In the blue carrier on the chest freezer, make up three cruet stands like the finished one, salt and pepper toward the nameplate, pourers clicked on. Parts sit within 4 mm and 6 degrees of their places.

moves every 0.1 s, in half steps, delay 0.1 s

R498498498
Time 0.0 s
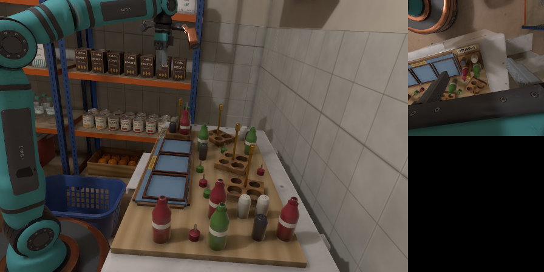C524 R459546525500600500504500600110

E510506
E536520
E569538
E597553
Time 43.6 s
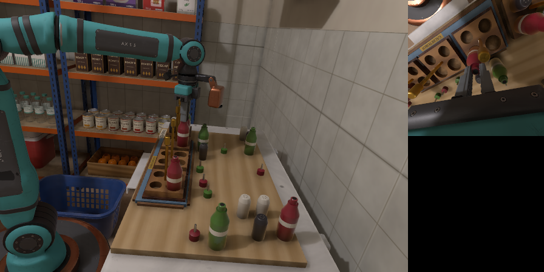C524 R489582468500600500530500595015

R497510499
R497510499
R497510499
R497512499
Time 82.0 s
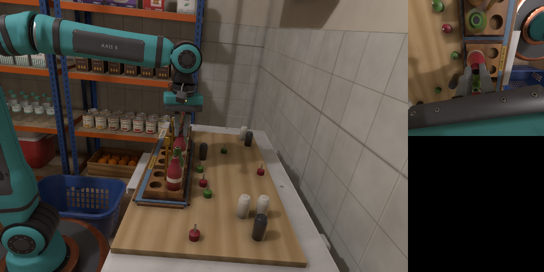C524 R488582434500600499402500479015

R498510502
R498512502
R498512500
hold
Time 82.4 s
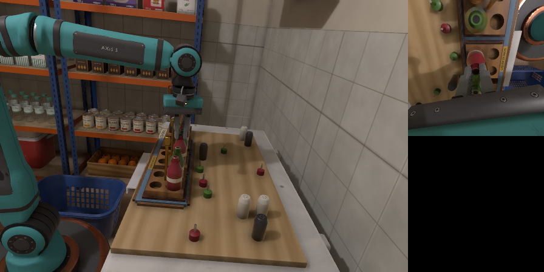C524 R488584435500600499402500479015

hold
hold
R498500500500500500515
hold
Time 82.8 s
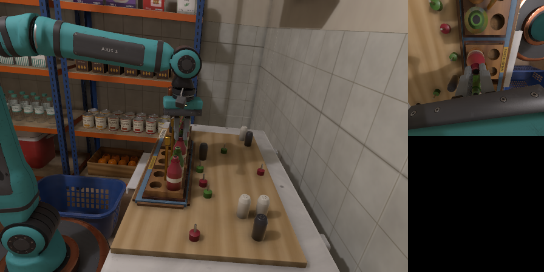C524 R488585434500600500402500479015

hold
hold
R498496500
R498484500
R498468500
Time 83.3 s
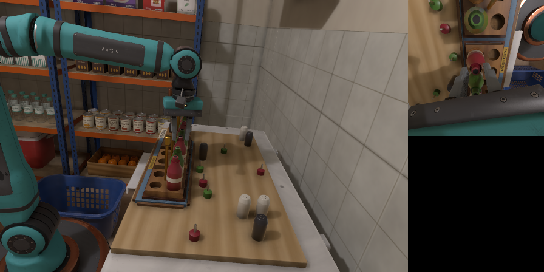C524 R488585434500600500402500479030

R498440500
R498418502
R503412507504500501500
R511426517506500501500
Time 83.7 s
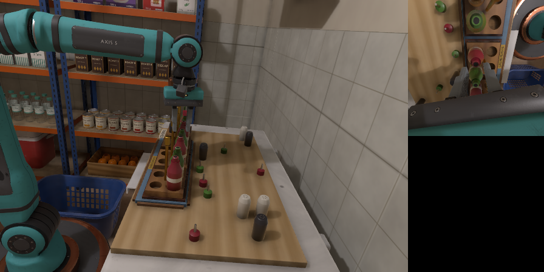C524 R488576434500600500402500479030

R527456537514502503500
R541488556520506504520
R554526573525508506500
R560556582530508504500
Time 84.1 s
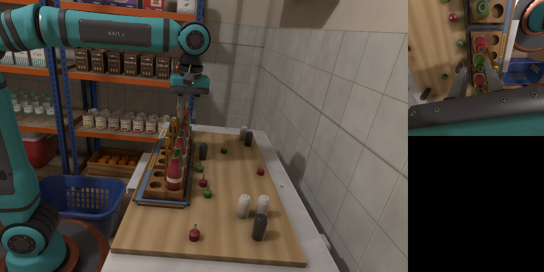C524 R493569441498600507402500480044

R565580586532508504500
R564594585532508504500
R554598574528508505500
R541594559524506504500
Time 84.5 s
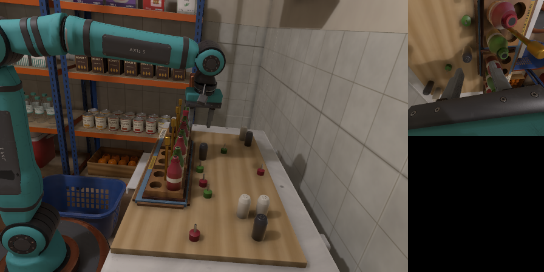C524 R504582454496597524401500485050

R525576538
R511556520508502499500
R503530506
hold
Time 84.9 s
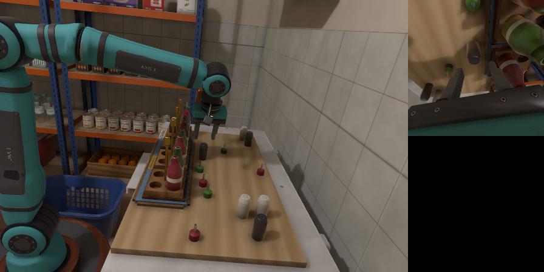C524 R508594461495595532401499487050

hold
hold
R500512498
R500526498
R500540498
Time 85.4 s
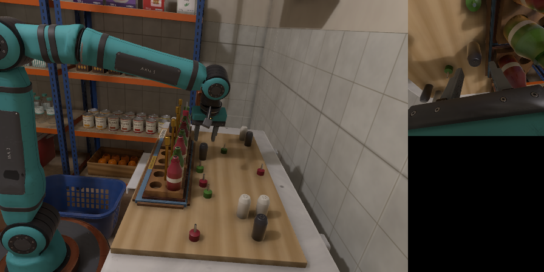C524 R508596461496595532401500487050

R498544500
R496540499
R498530500
hold
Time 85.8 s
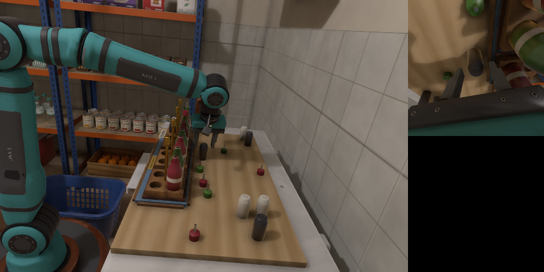C524 R508603461496595532401500487050

hold
R498500500
R498498500500500500474
hold
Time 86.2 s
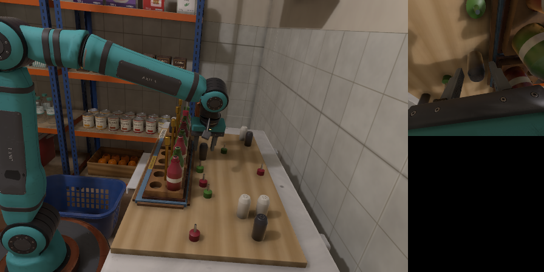C524 R508605461496595532401500487050

hold
hold
hold
R498498498500500500492
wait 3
R498486500
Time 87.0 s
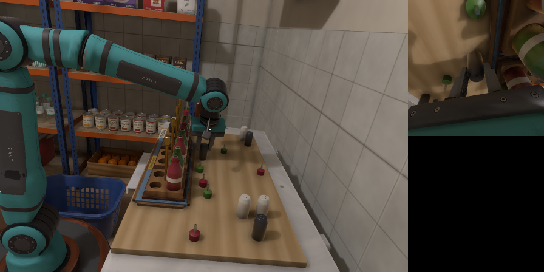C524 R508605461496595532401500487030

R498468500
R498438500
R496410497
R493388495500506500500
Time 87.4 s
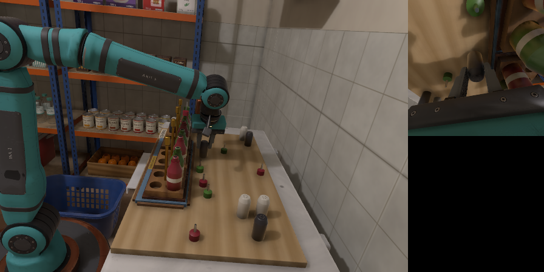C524 R509603461496595532401500487030

R483376488500516500500
R465370473500538500500
R448370460500560500500
R431370447500578498500
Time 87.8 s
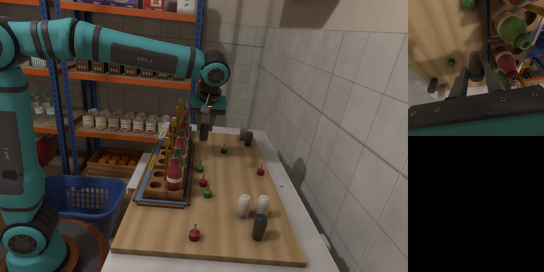C524 R507585460497595532400500492030

R419376439500590498500
R414394432500596498500
R413418430500598500500
R413450429500598500500
